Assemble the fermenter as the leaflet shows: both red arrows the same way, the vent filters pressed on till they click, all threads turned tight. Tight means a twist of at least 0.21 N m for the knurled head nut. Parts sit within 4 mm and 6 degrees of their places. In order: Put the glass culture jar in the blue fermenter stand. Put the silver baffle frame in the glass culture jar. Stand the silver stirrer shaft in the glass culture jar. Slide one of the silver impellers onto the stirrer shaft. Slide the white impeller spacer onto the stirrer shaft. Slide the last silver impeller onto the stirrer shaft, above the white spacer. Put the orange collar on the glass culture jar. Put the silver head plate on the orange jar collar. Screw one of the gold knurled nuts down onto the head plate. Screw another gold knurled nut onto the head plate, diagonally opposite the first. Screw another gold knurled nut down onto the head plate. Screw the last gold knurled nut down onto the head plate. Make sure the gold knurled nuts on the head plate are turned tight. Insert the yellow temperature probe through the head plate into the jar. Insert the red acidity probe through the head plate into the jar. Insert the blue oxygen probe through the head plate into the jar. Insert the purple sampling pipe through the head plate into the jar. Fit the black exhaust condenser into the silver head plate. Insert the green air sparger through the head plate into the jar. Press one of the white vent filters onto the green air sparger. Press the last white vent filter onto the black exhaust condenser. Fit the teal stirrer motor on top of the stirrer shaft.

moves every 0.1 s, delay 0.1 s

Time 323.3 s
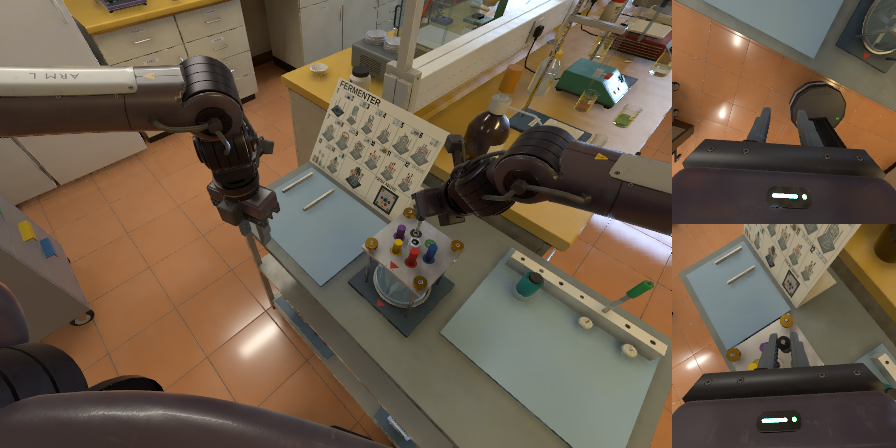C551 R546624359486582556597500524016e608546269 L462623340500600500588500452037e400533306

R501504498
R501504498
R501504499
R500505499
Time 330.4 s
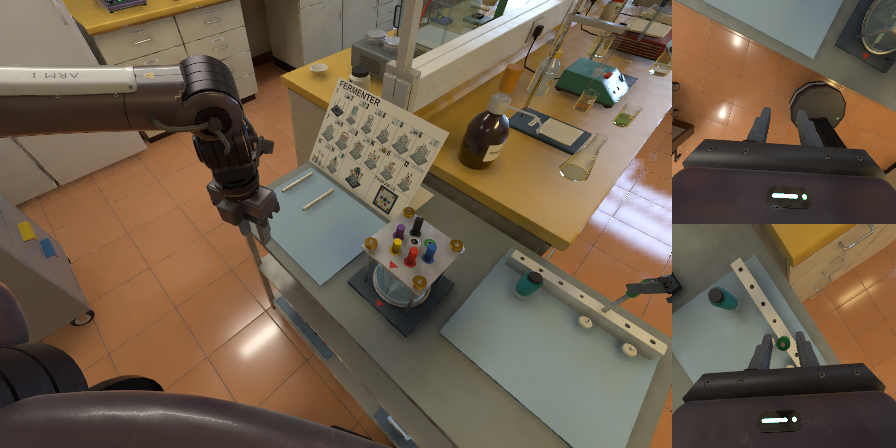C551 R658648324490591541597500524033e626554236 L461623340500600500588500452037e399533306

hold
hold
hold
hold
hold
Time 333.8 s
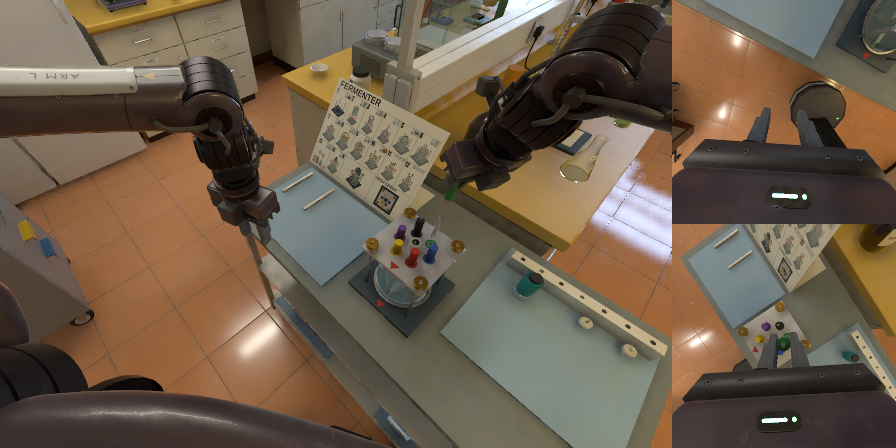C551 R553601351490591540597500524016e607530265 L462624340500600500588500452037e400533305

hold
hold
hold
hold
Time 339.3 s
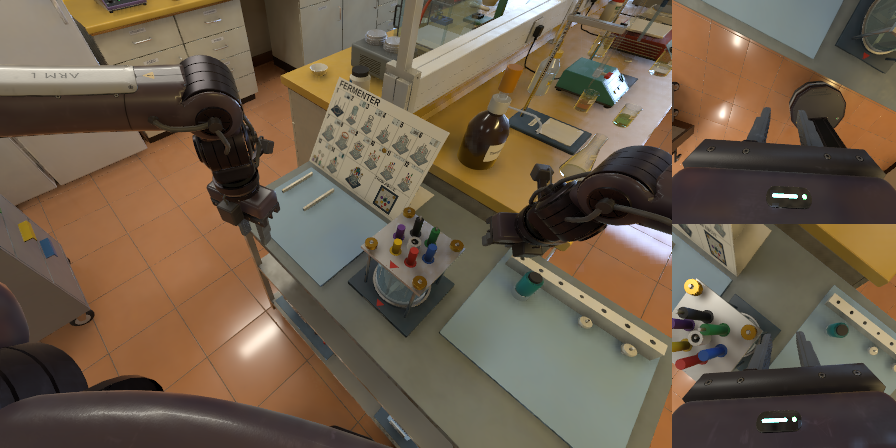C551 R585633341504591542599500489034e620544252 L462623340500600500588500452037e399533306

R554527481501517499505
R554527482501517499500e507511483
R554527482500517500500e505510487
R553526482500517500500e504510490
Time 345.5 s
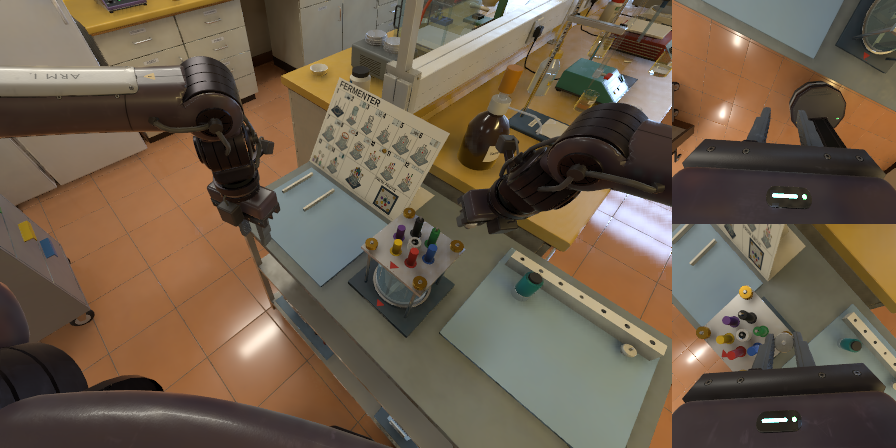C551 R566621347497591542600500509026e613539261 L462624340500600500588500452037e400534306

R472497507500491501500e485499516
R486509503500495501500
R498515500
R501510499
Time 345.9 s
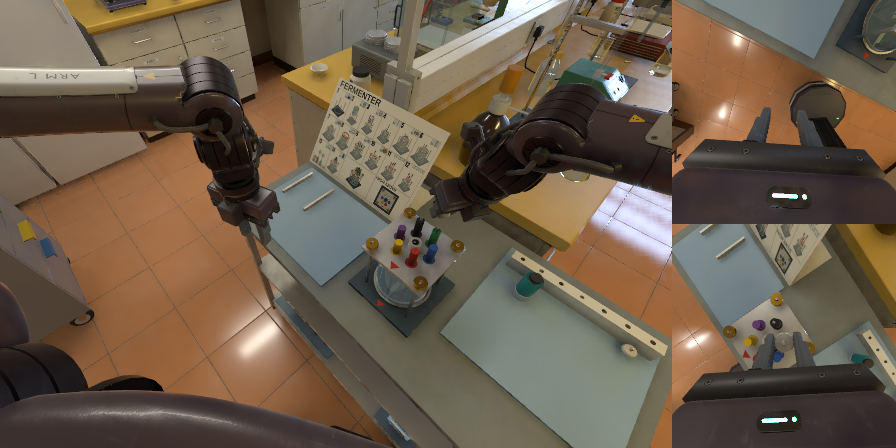C551 R553619351490591541597500524026e607537267 L462624340500600500588500452037e400533305

R501503498
hold
hold
hold
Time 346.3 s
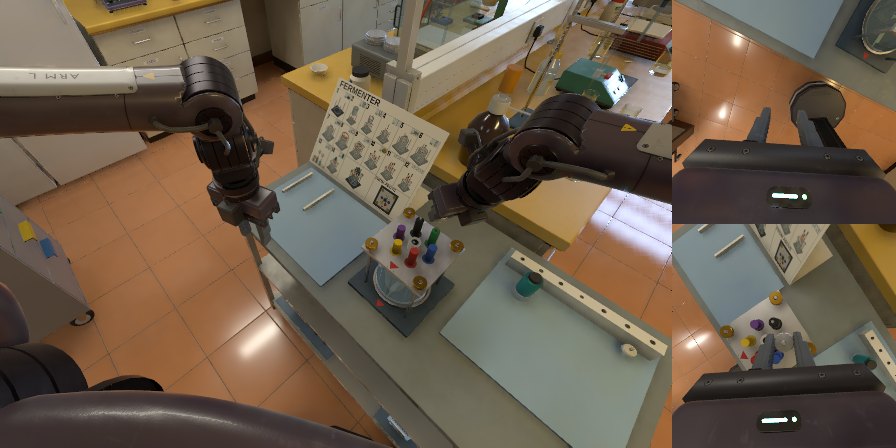C551 R553621351490591541597500524026e607538268 L462624340500600500588500452037e400534306

hold
R502499498
R502499498
hold
hold
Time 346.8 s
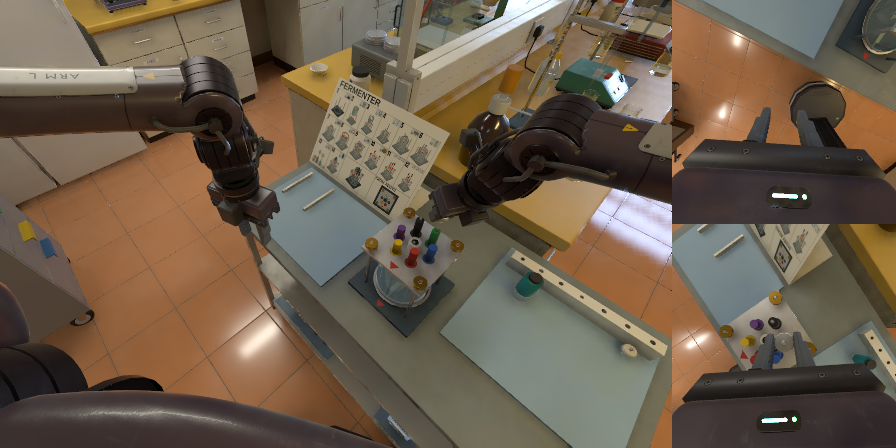C551 R553621351490591541597500524026e607538268 L462624340500600500588500452037e400533306

R501504499
R502509499
R501510498
R501507498
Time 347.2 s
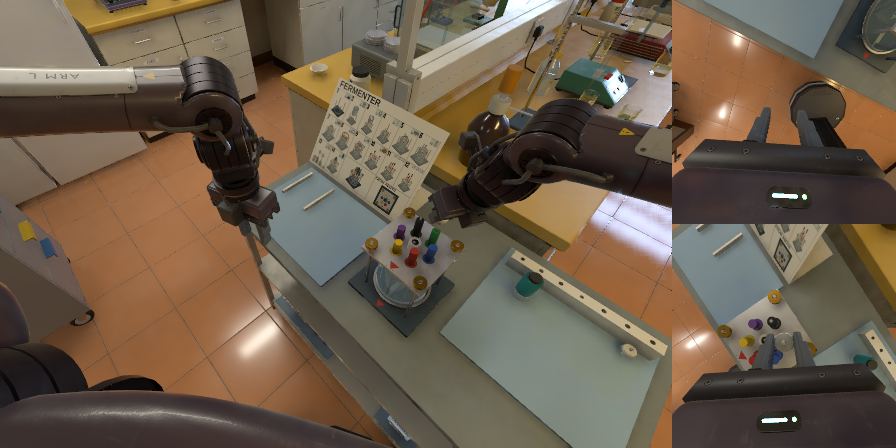C551 R554623351490591541597500524026e608539268 L462624340500600500588500452037e400534306

R500503499
hold
hold
R501499498
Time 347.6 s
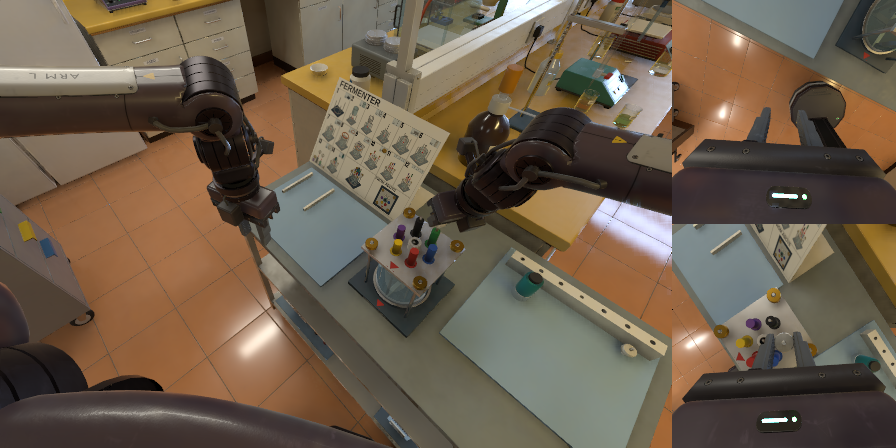C551 R554625351490591541597500524026e607541268 L462624340500600500588500452037e400534306

R501500498
R501502498
R500503499
R500504499
R501504498
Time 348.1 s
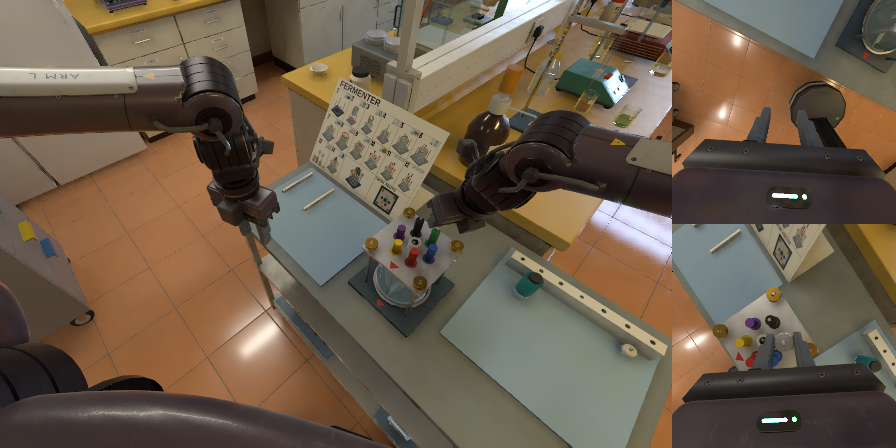C551 R554626351490591541597500524026e607541268 L462624340500600500588500452037e400534306

R501504498
R500504499
R500504499
R501504499
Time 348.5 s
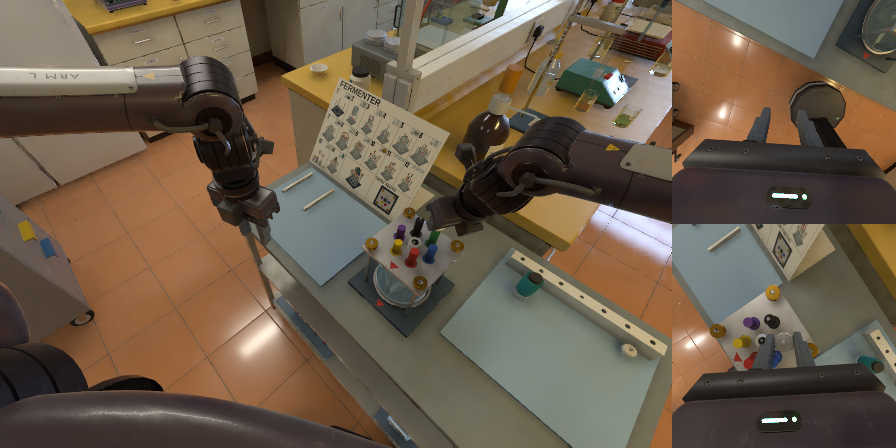C551 R554628351490591541597500524026e607542269 L462624340500600500588500452037e400534306

R501503498
hold
R501503499500500500500
hold
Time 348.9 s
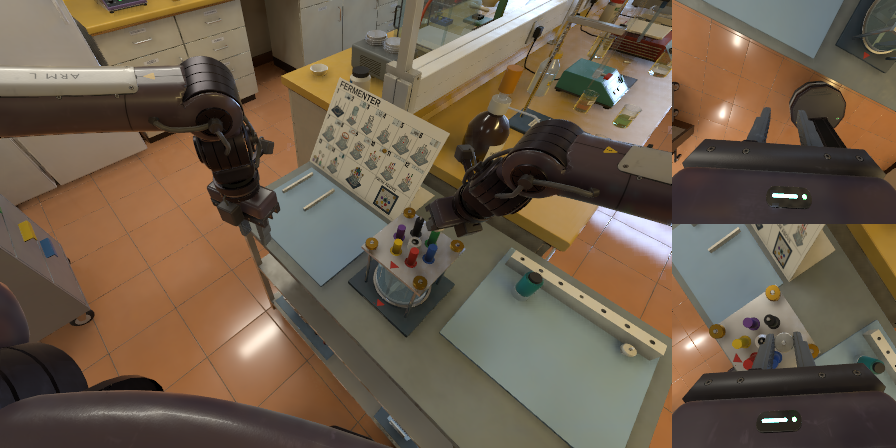C551 R554628351490591541597500523026e608543269 L462624341500600500588500452037e400534306

hold
R501505498
R501507498
R501509498
R501510498
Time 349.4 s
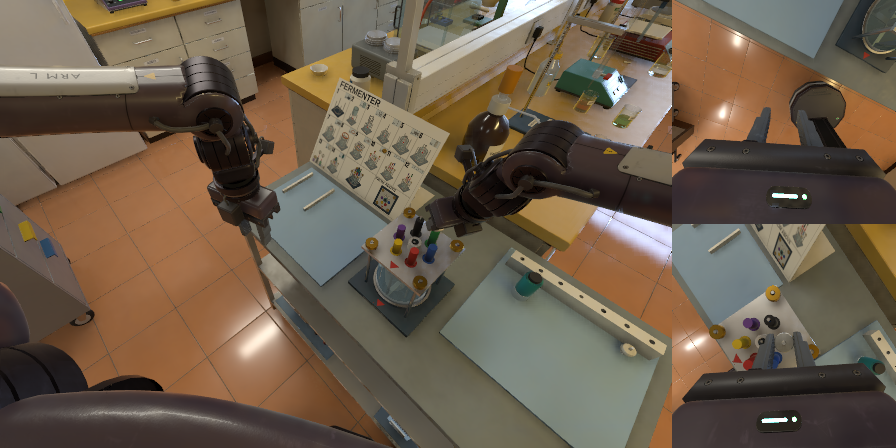C551 R554629352490590542597500523026e608543269 L462624341500600500588500452037e400534306

R501510498
hold
R501505498e497500503
R501501498e498496501
R501500499
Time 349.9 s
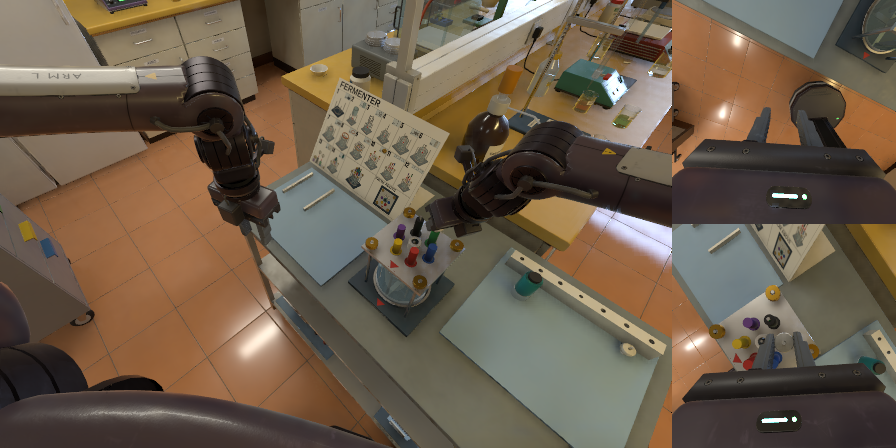C551 R554629352490590542597500523026e608543269 L462624341500600500588500452037e400534307

hold
hold
hold
R501500498500500500510
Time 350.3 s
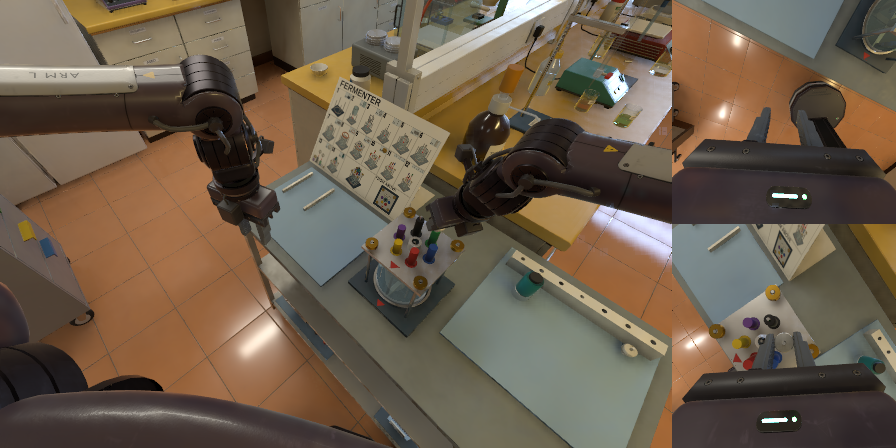C551 R554628351490591541597500524026e607542269 L462623340500600500588500452037e400533306

hold
hold
hold
hold
hold
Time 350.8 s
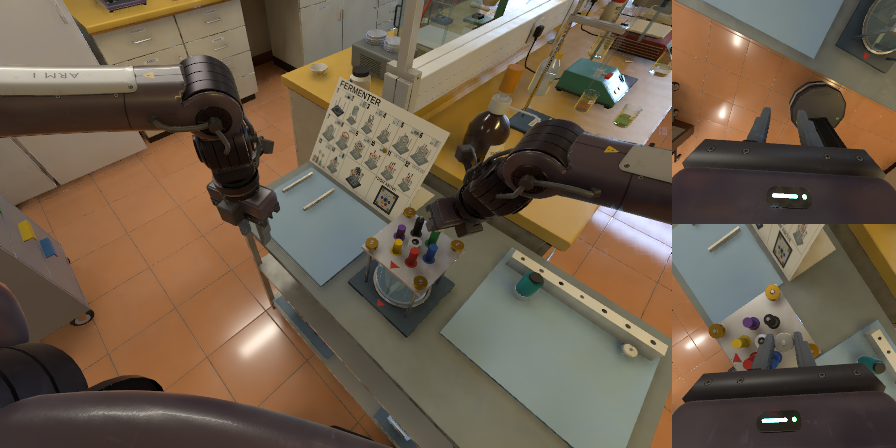C551 R554628351490591541597500524028e607542268 L462623340500600500588500452037e400533306

R500499499
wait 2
R500489499
R500479499
R500470498
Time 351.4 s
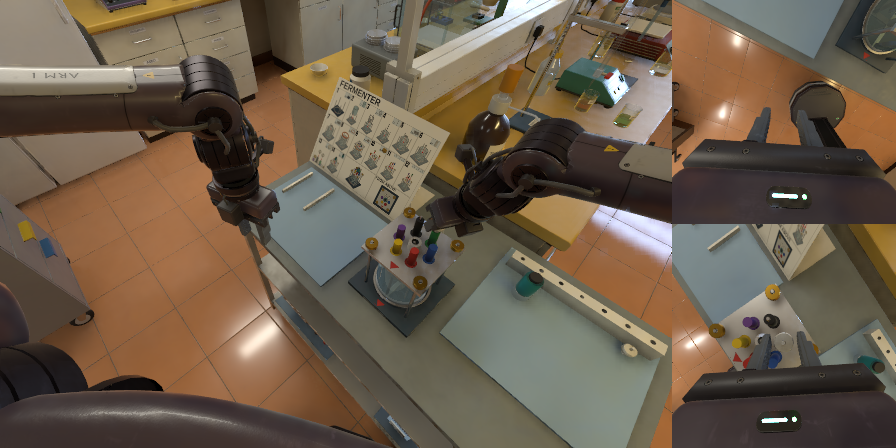C551 R554627351490591541597500524036e607541268 L462623340500600500588500452037e400533305

R504468496500501500500
R520479491501505500500
R537497484502510500500e520499477
R549512480502513501500e524506471
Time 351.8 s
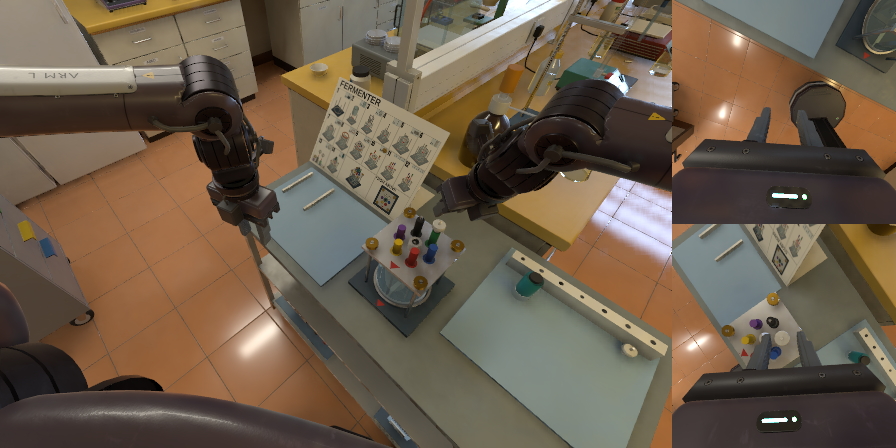C551 R558615349492590542598500520036e611537264 L462623340500600500588500452037e400533305

R553521478502514501503e524513469
R554526477502514500500e522516468
R553525477503514500500e519516468
R552525477503514500500e517516466
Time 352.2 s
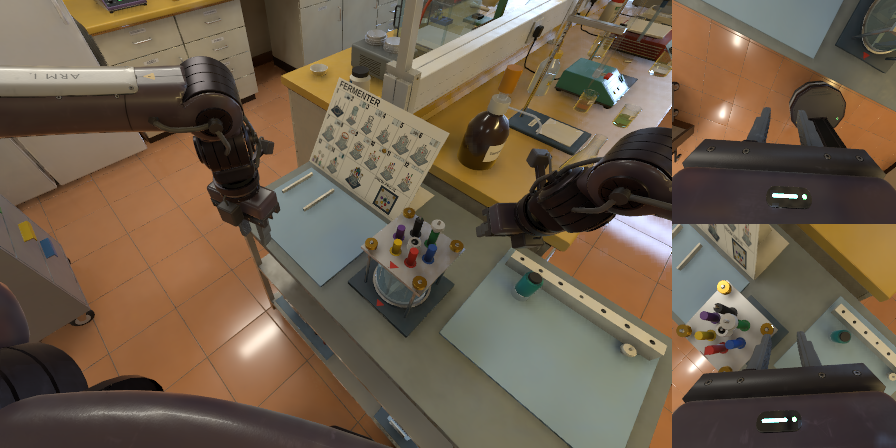C551 R580624340500589546600500499036e620541250 L462624340500600500588500452037e399534306

R552525478503514499500e513514469
R552525477502514499500e510513471
R553524478502514499503e507512470
R553525478503514499500e505511472
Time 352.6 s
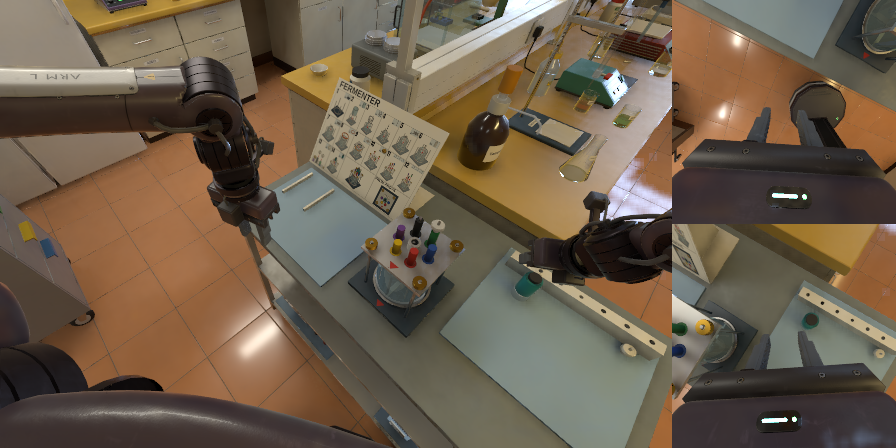C551 R600634332510587548598500480039e627548234 L462624340500600500588500452037e399534306

R552525477503514499500e504511475
R553524477502514499500e504510480
R553524477502514499500e501507485
R552525477502514499500e502506489
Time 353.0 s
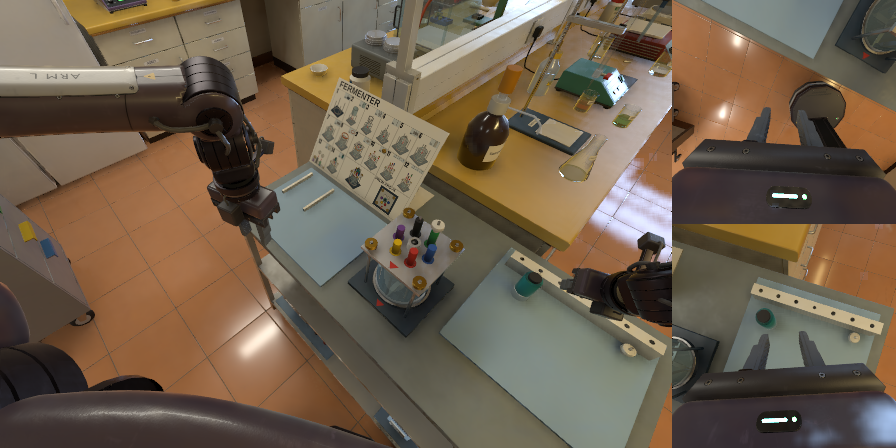C551 R627647321522585547590500457042e629552222 L462624341500600500588500452037e399534306

R552524477502514499503e501505493
R552524477502514498500e500509495
R550523478503514498500e500510497
R543523479502512498500
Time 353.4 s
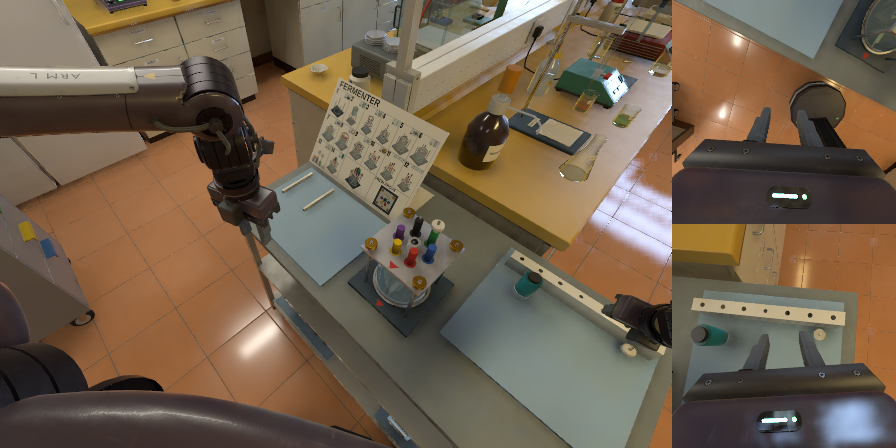C551 R650658310534583543579500439042e629556217 L462624341500600500588500452037e399534306

R534521484501509499500
R520519491501505499500
R507516496500502499500
R500509498
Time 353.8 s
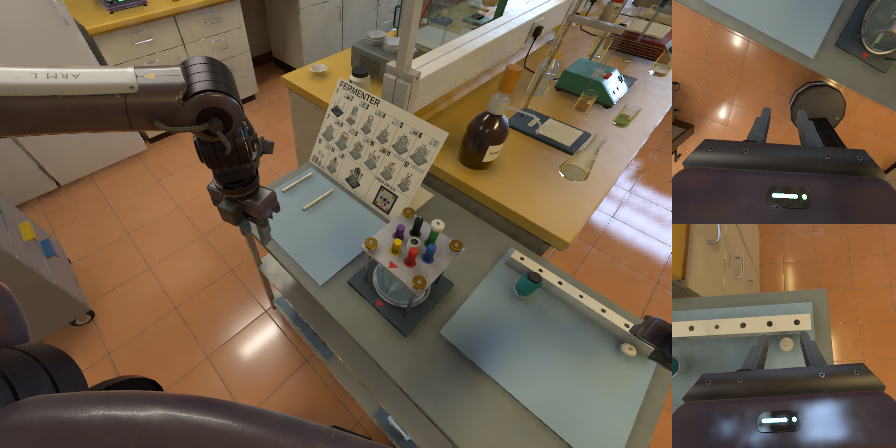C551 R666668304541582540570500428045e628559219 L461623341500600500588500452037e399534306

R499501499
hold
hold
hold
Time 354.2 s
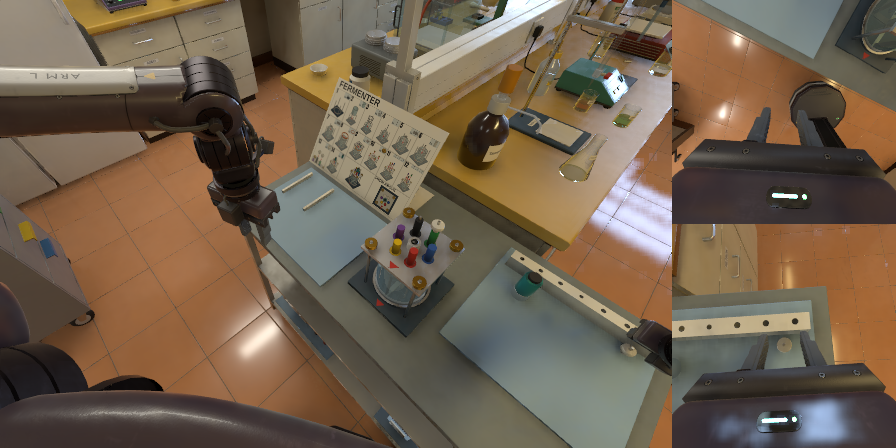C551 R666671303542582539569500428045e628560221 L462624341500600500588500452037e399534306

hold
R498499500
R497499500
hold
hold
